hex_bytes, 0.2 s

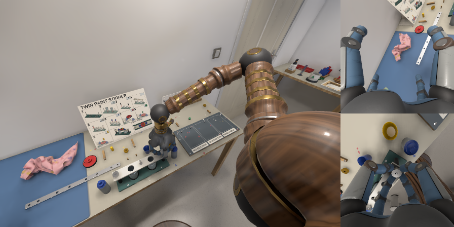R -40 656 392, 1 100 -3, 29 -4 -96, 26, tips 0 -27 178, 23 0 177, 2 19 180, -21 1 179. L -720 462 117, 15 54 83, 99 -12 -10, 195, tips 0 110 179, 110 0 179, 0 -110 179, -110 0 179. Base. Camera 772, 0 68 73, 100 0 0

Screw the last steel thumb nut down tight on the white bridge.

7F98028057F9811C2AF628008B479B7068007547FF7047398FB800742800800800800800800000800800800800800800800800800800800800800800800
